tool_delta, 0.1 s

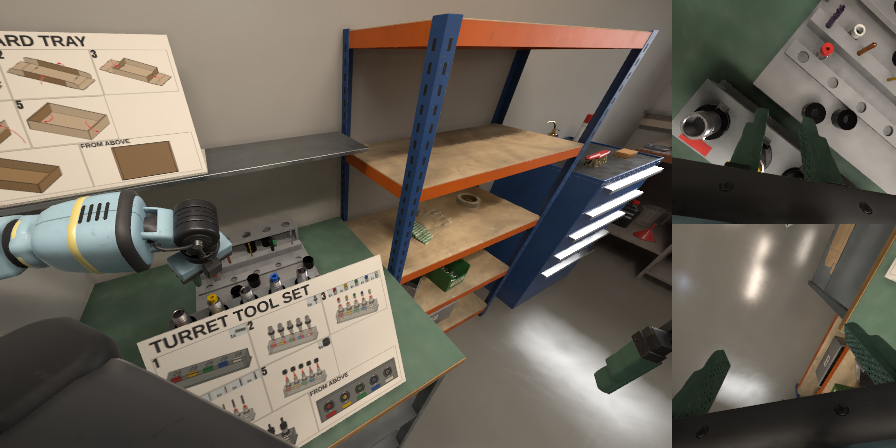R 361 301 86, -1 100 0, -87 -1 50, 110. L -313 436 392, -33 91 25, 60 -1 80, 31. Base. Camera 604, 0 58 81, 100 0 0

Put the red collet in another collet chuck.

R500500500 L532522545494505513500 B500500500
